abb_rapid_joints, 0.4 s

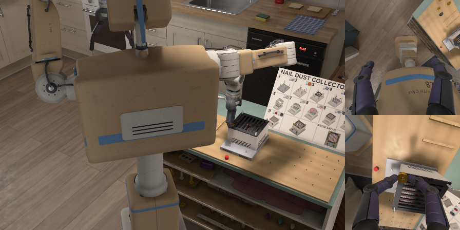R joints 69 71 -96 116 -69 -17 168, 261 -415 127, 0 0 -100, 80 -59 -1, 18, tips 0 -18 145, 0 17 146. L joints 158 2 -108 93 -71 67 -89, 275 72 559, 0 0 -100, 0 -100 0, 126, tips 0 75 146, 0 -74 147. Torso joints 701. Base. Camera -1074 140 1148, 81 -17 -56, -22 -97 -2
T_ROB_R: MoveAbsJ [69.1,71.3,-96.3,115.9,-68.9,-17.0,168.2], vmax, fine, tool0;
T_ROB_R: g_MoveTo 18.4;
T_ROB_R: Set_thumb [0.0,-17.7,145.3];
T_ROB_R: Set_index [0.0,17.3,146.1];
T_ROB_L: MoveAbsJ [157.9,2.1,-108.2,92.7,-70.8,67.0,-89.0], vmax, fine, tool0;
T_ROB_L: g_MoveTo 126.1;
T_ROB_L: Set_thumb [0.0,74.6,146.0];
T_ROB_L: Set_index [0.0,-74.0,146.6];
Set_torso [700.9];
Set_base [0.0,0.0,0.0];

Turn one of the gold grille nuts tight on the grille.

T_ROB_R: MoveAbsJ [69.1,71.4,-96.3,115.9,-69.0,-17.0,168.1], vmax, fine, tool0;
T_ROB_R: g_MoveTo 25.7;
T_ROB_R: Set_thumb [0.0,-22.0,145.4];
T_ROB_R: Set_index [0.0,20.8,145.9];
T_ROB_L: MoveAbsJ [157.9,2.0,-108.4,92.5,-70.8,67.1,-89.1], vmax, fine, tool0;
Set_base [0.1,0.1,0.0];
